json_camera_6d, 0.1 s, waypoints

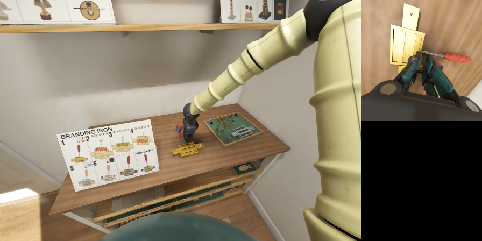R 45 105 773, -4 65 76, -22 -75 63, 12. Base. Camera 665, 0 -77 -64
{"arm": {"position": [0.045, 0.105, 0.773], "rotation": [-0.975, 0.144, -0.170, -0.220, -0.745, 0.630], "gripper": 0.012}, "base": [0.000, 0.000, 0.000]}

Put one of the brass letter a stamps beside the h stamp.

{"arm": {"position": [0.033, 0.113, 0.769], "rotation": [-0.962, 0.172, -0.213, -0.269, -0.735, 0.622], "gripper": 0.000}, "base": [0.000, 0.000, 0.000]}
